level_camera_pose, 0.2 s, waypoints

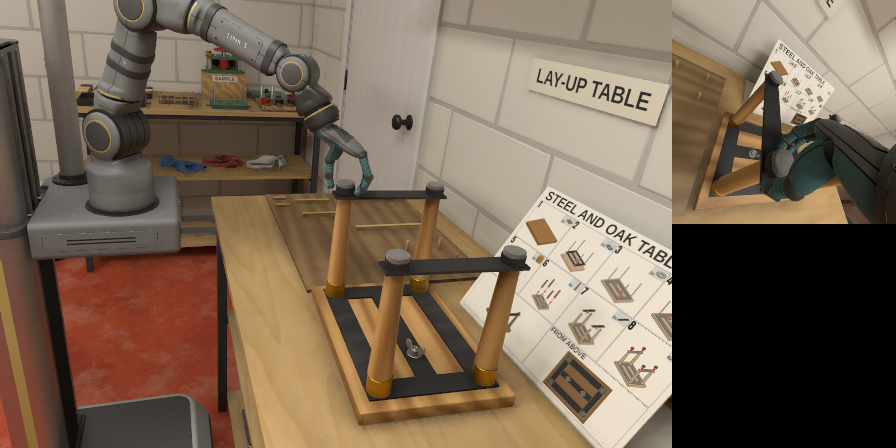R 44 313 892, -2 100 0, 94 2 -35, 41, tips 13 12 104, 20 65 105, 6 66 105. Base. Camera 571, 4 40 92, 100 -9 0
R511578473498600500594502465041t500500500i500500500m500500500 B500500500

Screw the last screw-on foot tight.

R512578472500600500597500524041
